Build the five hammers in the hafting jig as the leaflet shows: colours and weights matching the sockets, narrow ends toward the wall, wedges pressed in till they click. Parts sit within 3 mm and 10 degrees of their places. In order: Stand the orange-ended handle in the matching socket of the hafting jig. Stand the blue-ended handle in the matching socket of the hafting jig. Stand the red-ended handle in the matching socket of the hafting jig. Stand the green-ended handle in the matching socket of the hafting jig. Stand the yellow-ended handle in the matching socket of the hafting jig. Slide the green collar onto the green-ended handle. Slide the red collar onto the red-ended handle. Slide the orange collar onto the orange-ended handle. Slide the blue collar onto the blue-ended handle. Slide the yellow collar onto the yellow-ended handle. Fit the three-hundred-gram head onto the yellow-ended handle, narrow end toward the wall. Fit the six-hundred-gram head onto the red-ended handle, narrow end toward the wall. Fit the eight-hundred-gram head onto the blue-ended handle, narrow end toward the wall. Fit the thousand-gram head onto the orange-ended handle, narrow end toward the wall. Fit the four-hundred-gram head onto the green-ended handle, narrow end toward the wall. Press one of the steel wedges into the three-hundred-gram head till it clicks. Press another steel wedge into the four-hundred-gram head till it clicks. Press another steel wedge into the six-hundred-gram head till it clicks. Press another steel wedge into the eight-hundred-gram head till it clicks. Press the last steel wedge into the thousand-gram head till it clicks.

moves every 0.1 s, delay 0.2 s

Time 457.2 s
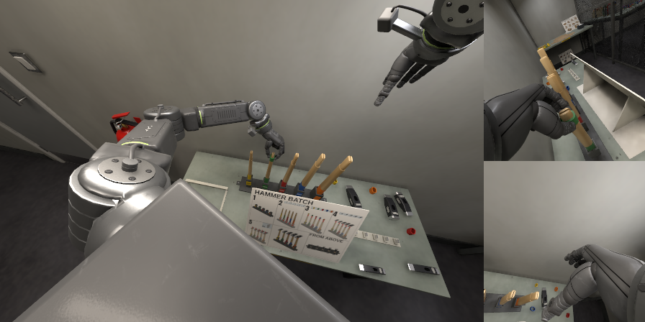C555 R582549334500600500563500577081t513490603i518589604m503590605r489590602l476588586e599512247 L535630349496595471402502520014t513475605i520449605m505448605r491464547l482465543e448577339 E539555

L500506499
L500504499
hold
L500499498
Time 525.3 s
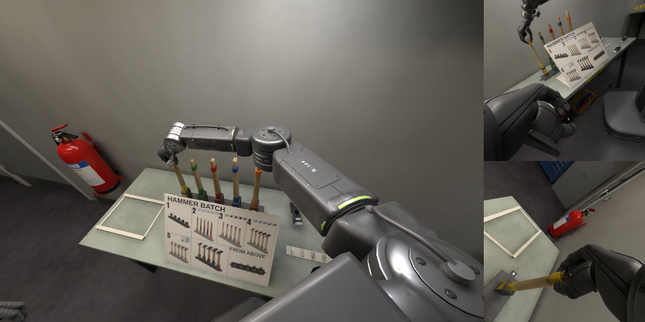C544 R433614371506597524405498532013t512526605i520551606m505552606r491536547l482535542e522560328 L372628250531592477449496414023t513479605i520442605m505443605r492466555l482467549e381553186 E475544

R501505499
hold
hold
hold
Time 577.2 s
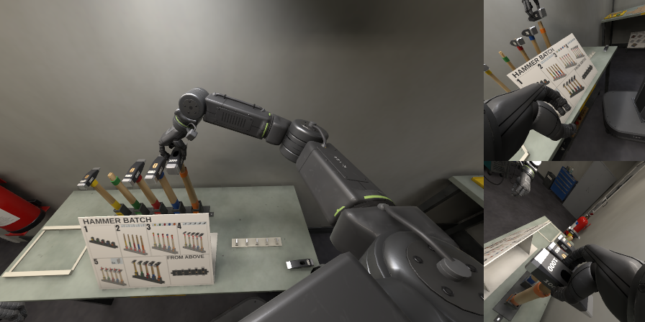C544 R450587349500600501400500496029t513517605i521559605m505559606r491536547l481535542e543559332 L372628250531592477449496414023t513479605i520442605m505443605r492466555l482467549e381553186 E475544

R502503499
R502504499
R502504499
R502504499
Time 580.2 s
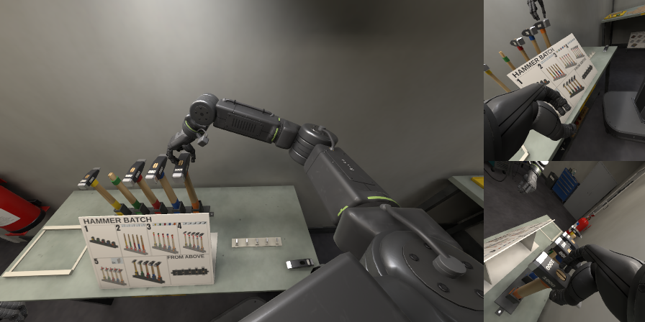C544 R458589348499600505400499493041t513512604i521565605m506566605r491535549l481535544e550562333 L372628250531592477449496414023t513479605i520442605m505443605r492466555l482467549e381553186 E475544

R563517472503484498500
R559525470502481498500r500500502l501499502
R556530469501479497500
R554535468500478496500
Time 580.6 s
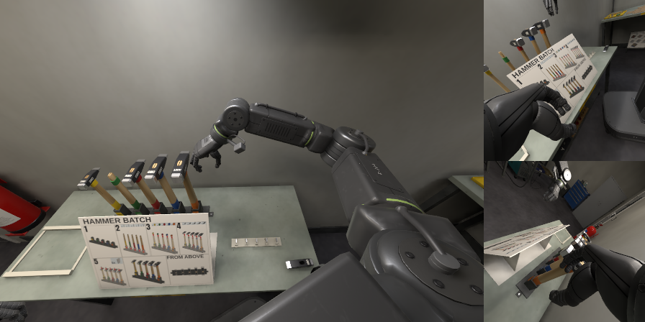C544 R476590342498600509402500480041t513512604i520566606m506566605r491534553l482532548e570563329 L372628250531592477449496414023t513479605i520442605m505443605r492466555l482467549e380553186 E475544

R552538468500477496500r500499501l500500501
R550541468499476496500
R548543468499476496500l500501501
R547544469499476496500
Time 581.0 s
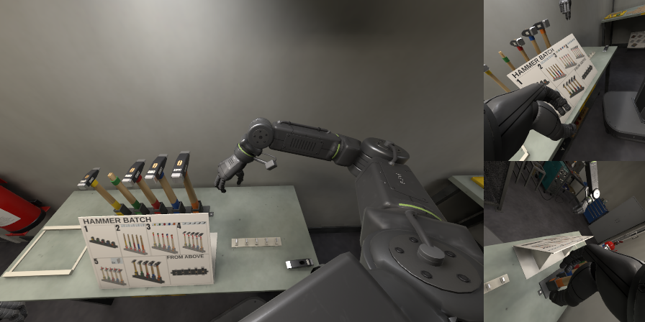C544 R496603330499599511411504454041t513512604i520566606m506566606r491534555l482532549e586566322 L372628250531592477449496414023t513479605i520442605m505443605r492466555l482467549e381554186 E475544

R546545469499476496500
R546546470498475496500
R546547471498475496500
R545547472498476497500
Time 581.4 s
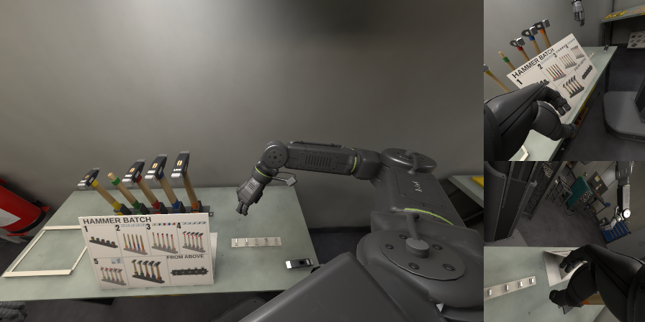C544 R512618319500599510428507431041t513512604i520566606m506566606r491533555l482533550e597568314 L372628250531592477449496414023t513479605i520442605m505443605r492466555l482467549e380554186 E475544

R545547473498477497500
R546547474497477497500e510501489
R546546475497477497500
R547546477497477498500
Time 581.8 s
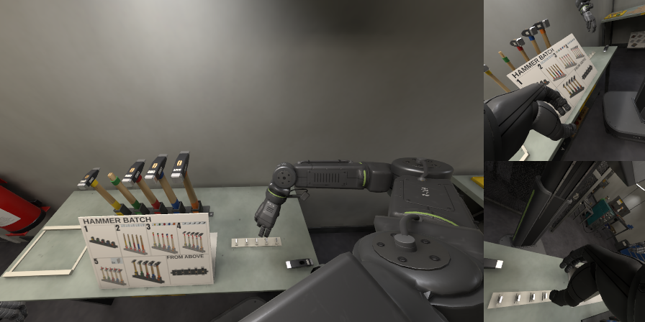C544 R527635310501600508451507413041t513512604i520566606m506566606r491533555l482533550e603569308 L372628250531592477449496414023t513479605i520442605m505443605r492466555l482467549e380554186 E475544

R547546478497478498500
R549546480497478499500
R549546482497479499500
R548546485497480500500
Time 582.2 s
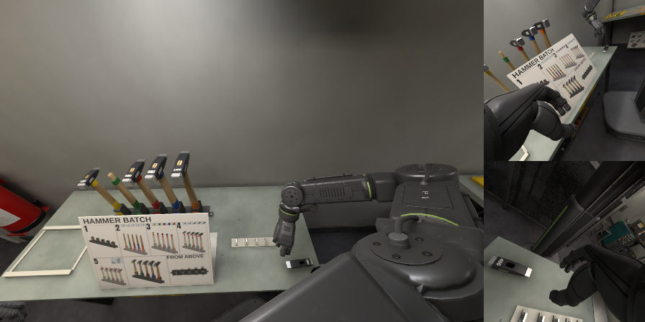C544 R543651302501600505476505403041t513512604i520566606m506566606r491533555l482533550e606569305 L372628250531592477449496414023t513479605i520442605m505443605r492466555l482467549e380554187 E475544

R545545488497481500500
R535539492498484501500
R524531495499487500500
R512518497
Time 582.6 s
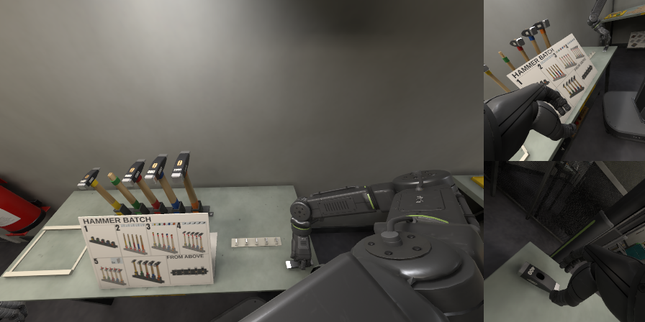C544 R557665297500600501497501400041t513512604i520566606m506566606r491533555l482533550e606573302 L372628250531592477449496414023t513479605i520442605m505443605r492466555l482467549e380554187 E475544

R505508499500496500500
R501502499500499500500
hold
hold
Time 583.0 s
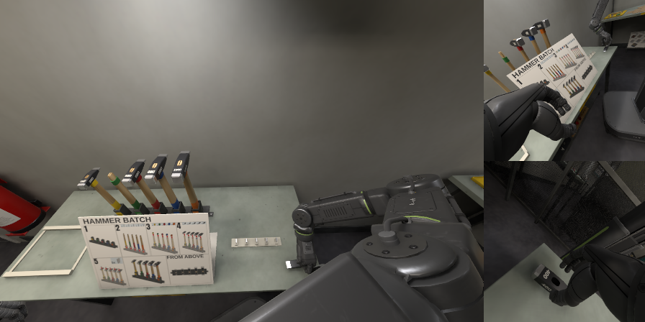C544 R563674296500600500509500400041t513512604i520566606m506566606r491533555l482533550e605576302 L372628250531592477449496414023t513479605i520442605m505443605r492466555l482467549e380554187 E475544

hold
hold
R500500500
R499500500
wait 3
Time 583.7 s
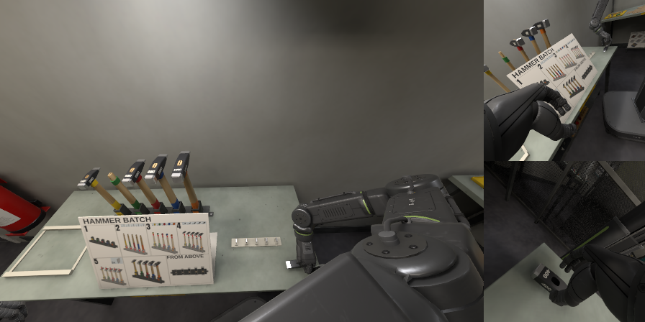C544 R563674296500600500509500400041t513512604i520566606m506566606r491533555l482533550e605576302 L372628250531592477449496414023t513479605i520442605m505443605r492466555l482467549e380554187 E475544

R500510498
R499519496t500503501i500497500m500497500
R499525496t500505501i500494500m500494500
R500523497t500505500
R500515499t500506500i500494500m500494500
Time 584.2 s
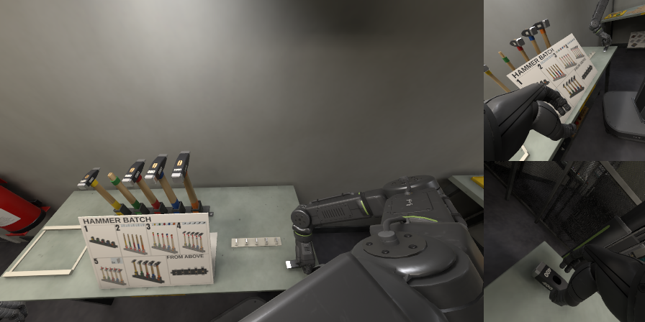C544 R563675296500600500509500400041t513512604i520566606m506566606r491533555l482533550e604578302 L372628250531592477449496414023t513479605i520442605m505443605r492466555l482467549e380554187 E475544

Rt500505500i500494500m500494500
Rt500505500i500494500m500494500
R501500499t500505500i500499500m500499500
Rt500504499i500497499m499498499
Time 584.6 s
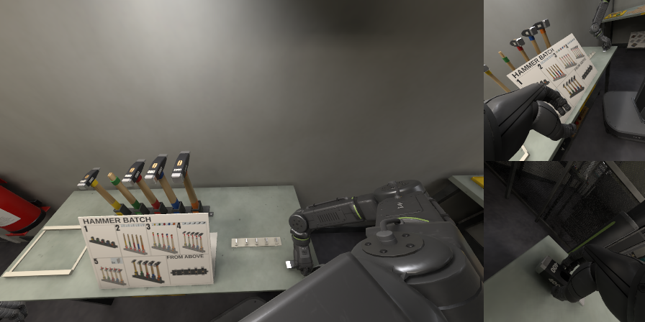C544 R562683295500600500509500400026t513520605i520558606m506558606r491533555l482533550e601583302 L372628250531592477449496414023t513479605i520442605m505443605r492466555l482467549e380554187 E475544

Rt500510497i499493498m499495498r500501499l500500499
Rt501517495i499490497m499491497r500500497l500500498
Rt501519494i499489497m500490496l501500498
Rr500500498l501500498
R500498500r500500498l501501498
R501492500r500500498
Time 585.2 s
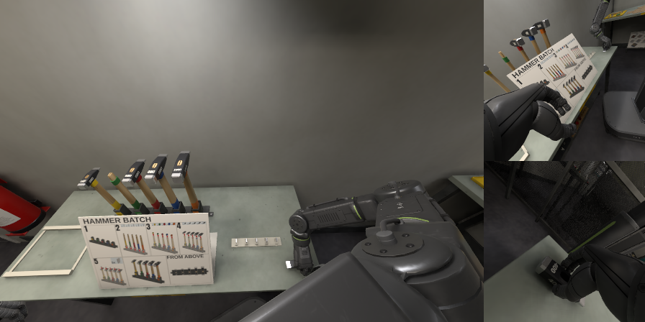C544 R562683295500600500509500400021t513522604i520556605m505556605r491534553l482533548e601583302 L372628250531592477449496414023t513479605i520442605m505443605r492466555l482467549e380554187 E475544

R501485500r500500498l500500498
R501476499
R500472499t502519494r500500498l500500498
R500471499
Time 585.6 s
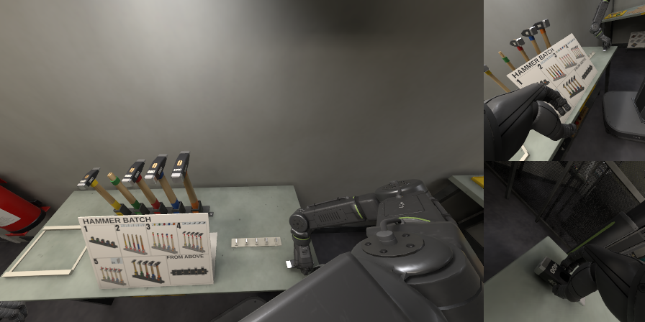C544 R562681295500600500509500400021t513522605i520555605m506555605r492534551l482534546e602581302 L372628250531592477449496414023t513479605i520442605m505443605r492466555l482467549e380554186 E475544

R500475500
R501484499i498490497r500501498l500501499
R500492499
hold
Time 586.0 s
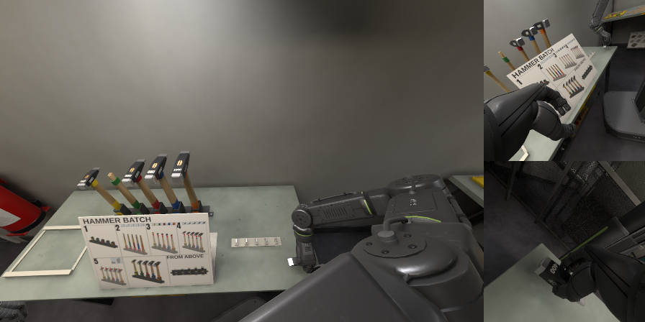C544 R562673295500600500509500400021t513522605i521555605m506555605r492534549l482534544e606575301 L372628250531592477449496414023t513479605i520442605m505443605r492466555l482467549e380554187 E475544

hold
hold
B500502499
B500508497
B501517494
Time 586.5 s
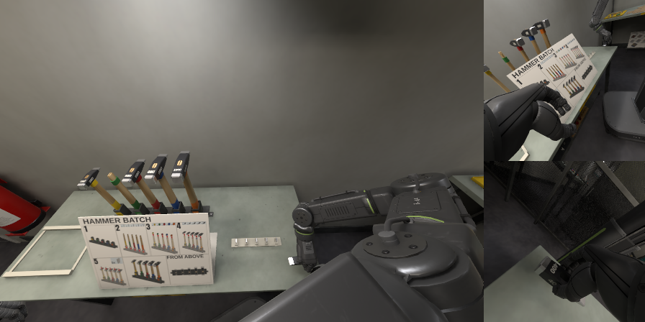C544 R562670295500600500509500400021t513522605i520555605m506555605r492534548l482535543e606575301 L372628250531592477449496414023t513479605i520442605m505443605r492466555l482467549e380554186 E475544

B502526491
B503535488
B503543485
R499498499 B503550482
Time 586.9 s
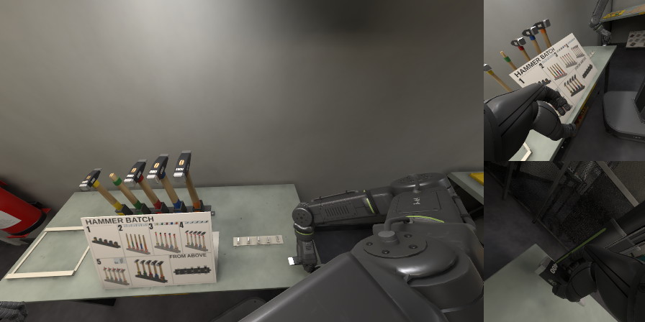C544 R561670295500600500509500400021t513522605i520555605m506555605r492534548l482535543e603575300 L371627250530593477449495414023t513479605i520442605m505443605r492466555l482467549e377554186 E475544

B504555480
B505560479
B505565477
Rt503519494m499491497r500501499l500501499 B505568476
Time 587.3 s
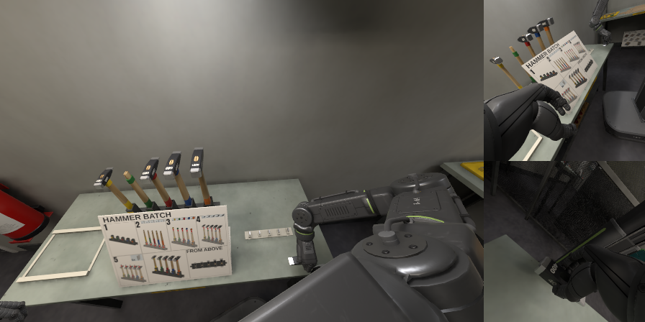C544 R562670295500600500509500400021t513522605i520555605m506555605r492534548l482535543e606575301 L371628250530593477449496414023t513479605i520442605m505443605r492466555l482467549e380554186 E475544

B506569475
B506569476
B506568476
B505565477
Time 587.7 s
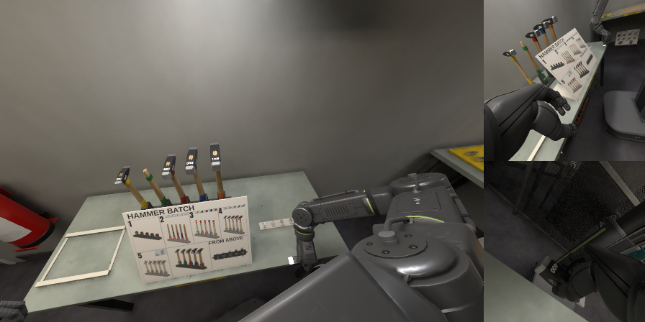C544 R562670295500600500509500400021t513522605i520555605m505555605r492535547l481535543e606575302 L372628250530593477449496414023t513479605i520442605m505443605r492466555l482467549e380554187 E475544

B505561478
B504557480
B504551482
B503544484
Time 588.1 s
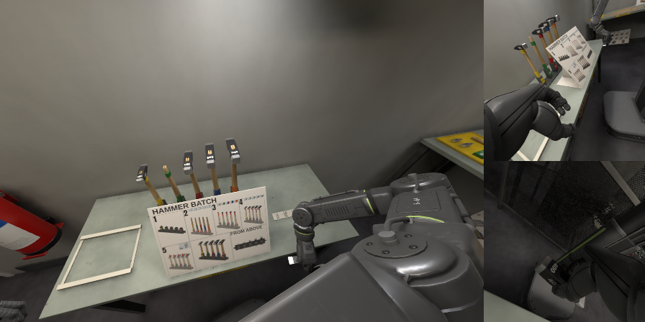C544 R562670295500600500509500400021t514522605i520555605m505555605r492535547l481536542e607575301 L372628250531592477449496414023t513479605i520442605m505443605r492466555l482467549e381554187 E475544

B502536487
B502528490
B501518493
B501509497
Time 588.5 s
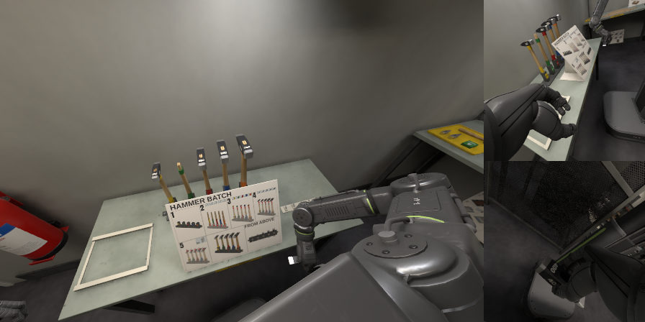C544 R563670295500600500509500400021t514522605i520555605m505555605r492535547l481536542e607575302 L372628250531592477449496414023t513479605i520442605m505443605r492466555l482467549e381554187 E475544

hold
hold
hold
hold
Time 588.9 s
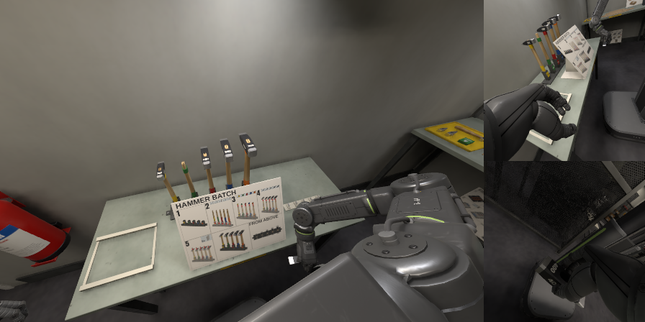C544 R563670295500600500509500400021t514522605i520555605m505555605r492535547l481536542e607575301 L372628250531592477449496414023t513479605i520442605m505443605r492466555l482467549e381553187 E475544

Rt501519494r500501500
hold
hold
hold
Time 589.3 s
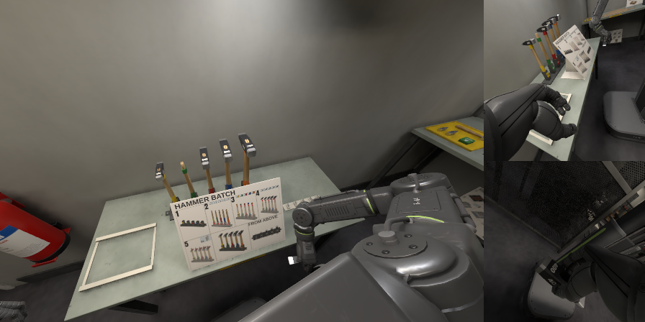C544 R562670295500600500509500400021t514522605i520555605m505555605r492535547l481536542e606575301 L372628250531592477449496414023t513479605i520442605m505443605r492466555l482467549e380554186 E475544

R498487501500504501500
R493474503500508501500
R481461508499514502500
R469456513498518504500
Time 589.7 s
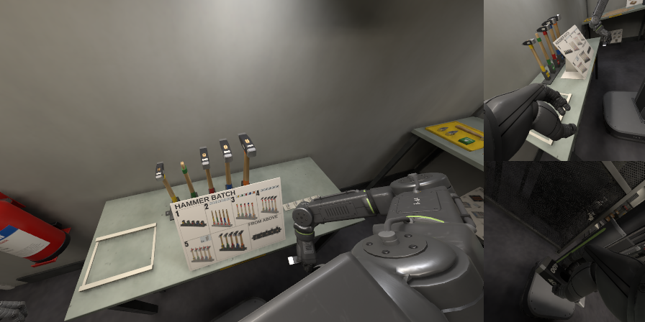C544 R562669295500600500508500400021t513522605i520555605m505555606r492536547l481536542e606574301 L372628250531592477449496414023t513479605i520442605m505443605r492466555l482467549e380554186 E475544

R458454518497521505500
R452454520496522506500
R450454521495521505500
R449454520495521505500
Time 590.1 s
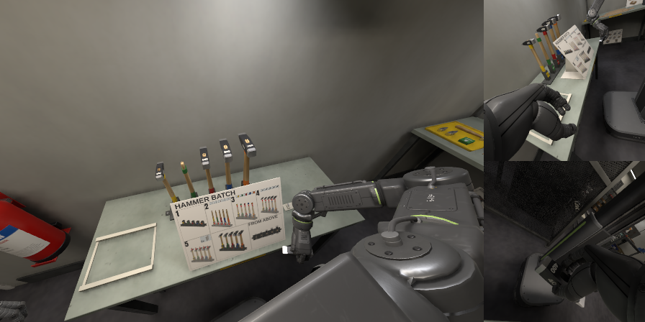C544 R553656299496600499489498401021t513522605i520555605m505555606r492536547l481536542e608568301 L372628250531592477449496414023t513479605i520442605m505443605r492466555l482467549e380554187 E475544

R449454520496520505500
R449454520496519504500
R450454521496518504500
R450454521496518503500
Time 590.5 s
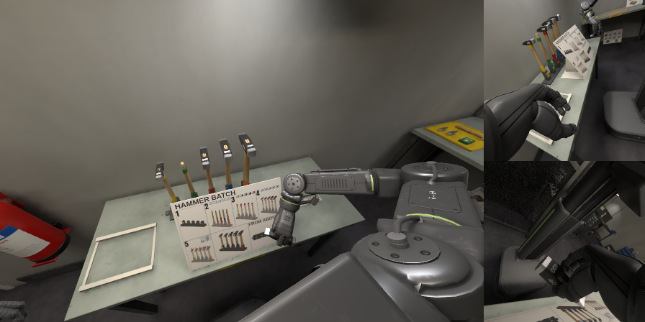C544 R535640306490599495465492407021t513522605i520555605m505555606r492536547l481536542e606568304 L372628250531592477449496414023t513479605i520442605m505443605r492466555l482467549e380554186 E475544

R450454522496518503500e479502520
R450454522496517502500e476501522
R450454523497517501500e473501523
R450455523497516501500e469501524
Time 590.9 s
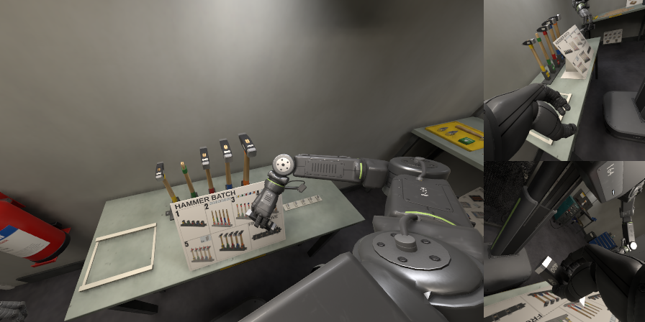C544 R518625314486599493446486417021t513522605i520555605m505555606r492536547l481536542e601569310 L372628250531592477449496414023t513479605i520442605m505443605r492466555l482467549e380554186 E475544

R450457524497516500500e465499525
R449458526497516500500t500519494e462497525
R448460528498516499500e458495525
R447462529499516499500e455492524
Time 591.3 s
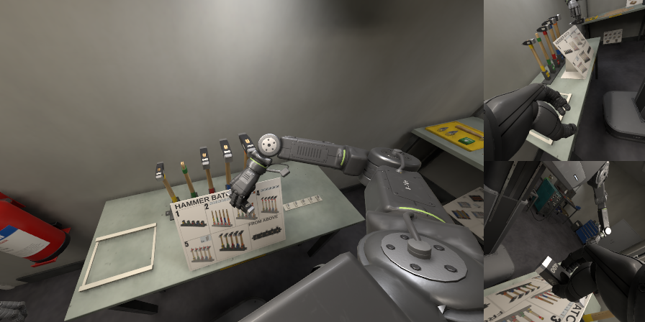C544 R500609322484598492431483429021t513522605i520555605m505555606r492536547l481536542e590569318 L372628250530592477449496414023t513479605i520442605m505443605r492466555l482467549e380553186 E475544

R446466531499515498500e450490523
R445469533500515497500e446487521
R445475536501514495500e442486518
R444482538502514495500e438483515
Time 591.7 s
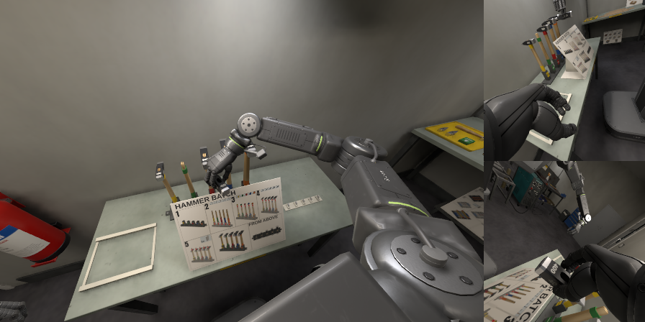C544 R482597333485598492419483444021t512522605i520555605m505555606r492536547l481536542e575567327 L372628250530592477449496414023t513479605i520442605m505443605r492466555l482467549e381553186 E475544

R444491541502514494500
R445500542503513493500
R450511542504511493500
R455520539505510493500
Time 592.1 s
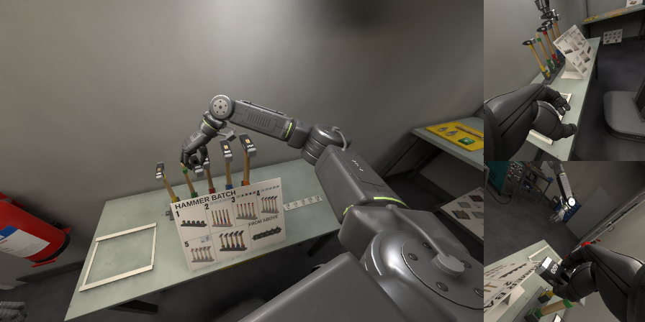C544 R463590346490599494410488458021t512522604i520555605m505555606r492536547l481536542e555562332 L372628250531592477449496414023t513479605i520442605m505443605r492466555l482467549e381553186 E475544

R467525531505508494500
R479524521505506496500t503518494m500491496
R491516511504504498500
hold
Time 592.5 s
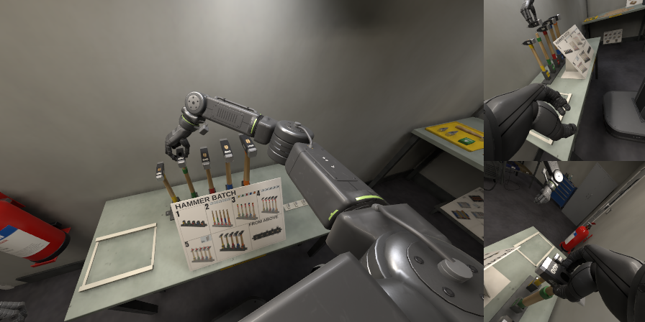C544 R447596360498600497405497469021t512522604i520555605m505555606r492536547l481536542e532559331 L372628250531592477449496414023t513479605i520442605m505443605r492466555l482467549e381553186 E475544

R502502501
hold
hold
hold
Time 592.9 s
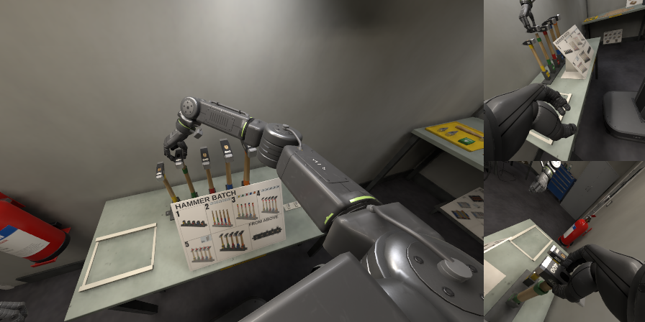C544 R444600363500600500404500472021t513522604i520555605m505555605r492536547l481536542e527560330 L372628250531592477449496414023t513479605i520442605m505443605r492466555l482467549e381553186 E475544

hold
R503498499
hold
hold
